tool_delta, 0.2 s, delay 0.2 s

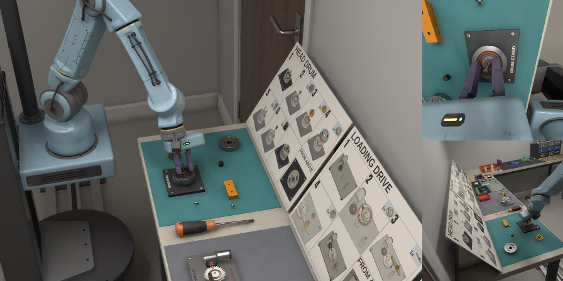R -103 1156 1422, 17 90 -40, -93 1 -37, 23. Base. Camera 2006, -1 60 80, 100 2 0

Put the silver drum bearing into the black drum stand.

R500502500500500500496 B500500500
